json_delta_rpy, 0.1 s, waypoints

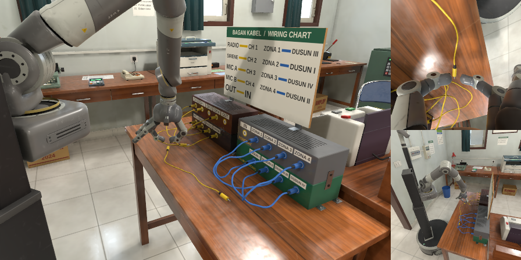R 519 -113 49, 10 12 -99, -38 92 7, 16, tips 0 -21 158, 30 125 157, 0 19 160, -30 125 157. Base. Camera -349 -600 494, 86 36 -37, 39 -92 0

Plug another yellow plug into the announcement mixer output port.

{"arm": {"position": {"x": -0.7, "y": -0.6, "z": -29.4}, "rotation": {"roll": -0.1, "pitch": -0.1, "yaw": -0.5}, "thumb": {"thumb_x": 0.0, "thumb_y": -0.3, "thumb_z": -0.3}, "index": {"index_x": 0.0, "index_y": -0.6, "index_z": -0.3}, "middle": {"middle_x": 0.0, "middle_y": -0.3, "middle_z": -0.1}, "ring": {"ring_x": 0.0, "ring_y": 0.0, "ring_z": -0.5}}, "base": {"forward": -0.1, "left": -0.1, "turn_left": 0.0}}
